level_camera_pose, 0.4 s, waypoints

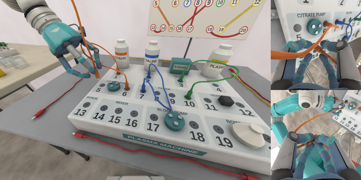R -56 -197 229, -61 79 -9, 66 44 -60, 6, tips 0 -14 121, 5 0 122, 0 5 122, -14 0 121. L -131 136 247, 56 82 -12, 72 -40 57, 28, tips 0 22 123, 19 0 122, 0 -20 122, -20 0 122. Base. Head 0 41. Camera 1052, 0 66 75, 100 0 0
R486451307439579491566544440006t500500500i500500500m500500500r500500500 L467534312556582488572460557028t500500500i500500500m500500500r500500500 B500500500 E500500

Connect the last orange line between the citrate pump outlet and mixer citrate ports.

R486451307439579491566544440000t500510494i481500487m500482487r514498491 L468535311556582488572460557033t500502501i504500501m500496501r496500501
